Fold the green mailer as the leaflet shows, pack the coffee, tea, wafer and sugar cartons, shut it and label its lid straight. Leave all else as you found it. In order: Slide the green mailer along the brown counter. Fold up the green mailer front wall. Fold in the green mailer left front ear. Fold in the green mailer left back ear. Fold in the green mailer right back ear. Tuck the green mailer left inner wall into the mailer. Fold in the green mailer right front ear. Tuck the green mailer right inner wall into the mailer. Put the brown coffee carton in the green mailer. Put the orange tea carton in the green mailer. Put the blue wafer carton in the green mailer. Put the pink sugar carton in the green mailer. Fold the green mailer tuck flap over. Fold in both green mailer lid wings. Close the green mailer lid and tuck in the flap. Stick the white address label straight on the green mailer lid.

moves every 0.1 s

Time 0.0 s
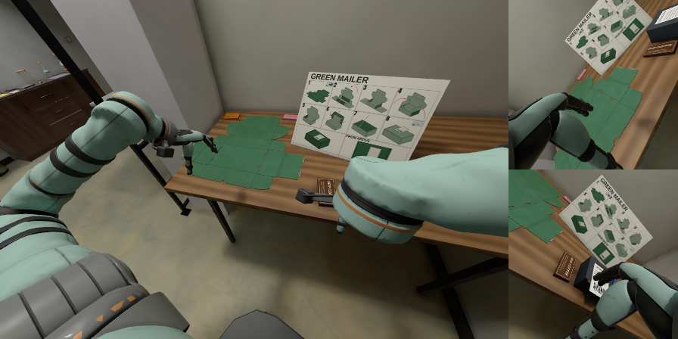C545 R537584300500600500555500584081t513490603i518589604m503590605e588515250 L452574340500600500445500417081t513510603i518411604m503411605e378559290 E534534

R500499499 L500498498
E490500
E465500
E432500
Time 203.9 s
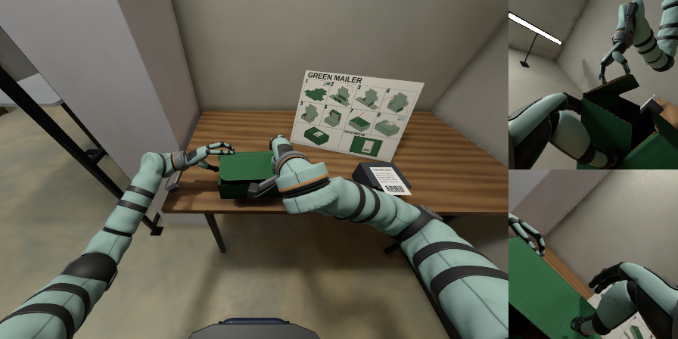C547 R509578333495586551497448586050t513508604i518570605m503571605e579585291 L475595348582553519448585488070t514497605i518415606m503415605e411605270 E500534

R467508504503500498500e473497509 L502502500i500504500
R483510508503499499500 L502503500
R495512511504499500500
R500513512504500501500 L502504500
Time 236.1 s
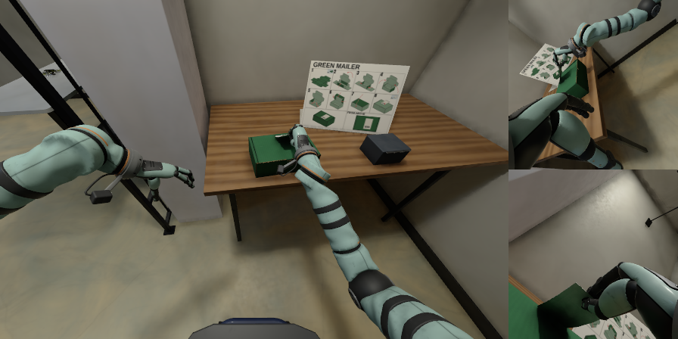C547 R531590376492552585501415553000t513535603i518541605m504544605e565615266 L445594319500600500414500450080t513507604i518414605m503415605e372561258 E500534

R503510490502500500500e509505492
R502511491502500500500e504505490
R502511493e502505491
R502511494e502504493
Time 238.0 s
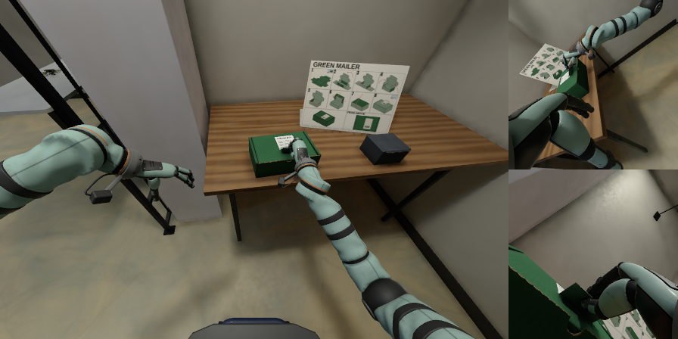C547 R532600372493561579500421561000t513534604i518542605m504545605e572616263 L445593319500600500414500450080t513507604i518414605m503415605e372561258 E500534

R500496503481499497500t500498500i500501500m500502500
R500496504480497497500t500498500i500502500m500503500
R500497505479496497500t500497500i500503499
R500498506478495496500t500489500i499511499m500508499
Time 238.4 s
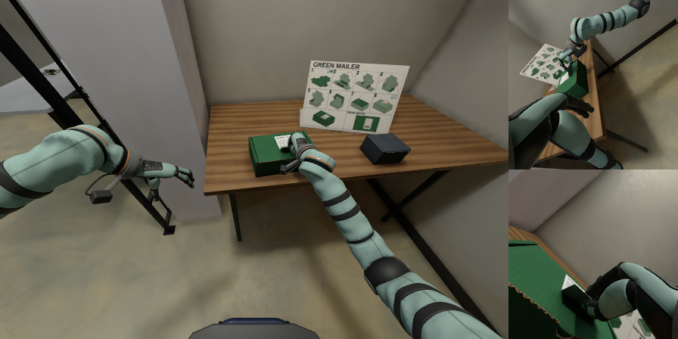C547 R532600373494582557494443582000t513533604i518544605m504547605e573608273 L445594319500600500414500450080t513507604i518414605m503415605e372561258 E500534

R500498506478495496500t500484501i500513500m500510500e498474528
R500497505478495497500t500484500
R500497505478495497500t500487500
R500497504479496497500t500491500m500502500
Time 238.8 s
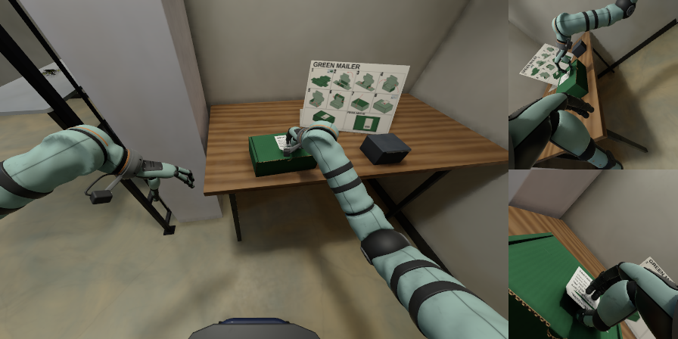C547 R532601375497596526485473595027t513517604i518557605m504557605e571597284 L445594318500600500414500450080t513507604i518414605m503415605e372561258 E500534

R500498503480497497500t500495500
R500500502482498498500t500498500
R500501502483499497500t500501500
R501501501484500497500t500503500
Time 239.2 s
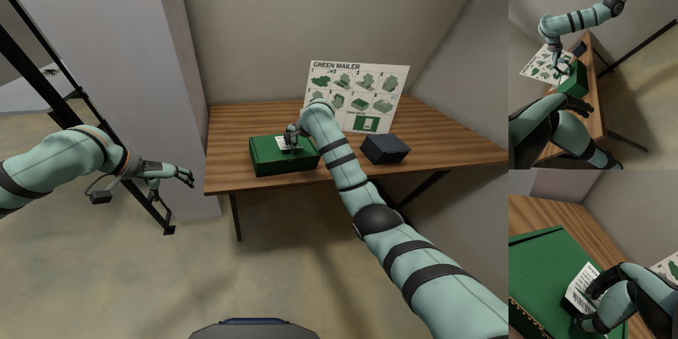C547 R532602376501600498481502598033t513512604i518557605m504557605e565586292 L445594318500600500414500450080t513507604i518414605m503415605e372561258 E500534

R501501501485501497500t500504501
R500500500491500498500t499505501
Rt500509499i500495499m500497499
Rt502519496i499488497m500494498
